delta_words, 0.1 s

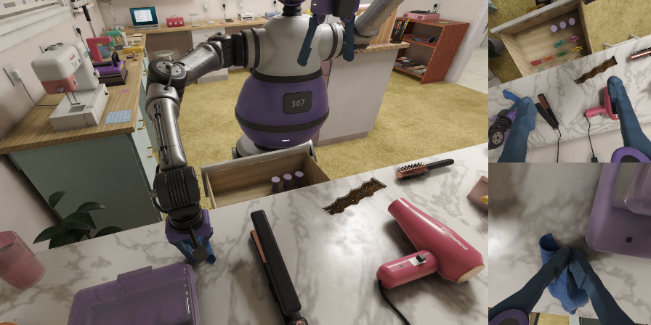R -127 508 317, 0 100 0, -98 0 -20, 2. L 182 157 589, 0 100 0, 97 0 23, 100. Camera 694, -2 61 79, 100 3 0

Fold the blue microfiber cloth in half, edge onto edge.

R right 2 tipaway 0 open 1 L near 1 tipaway 0
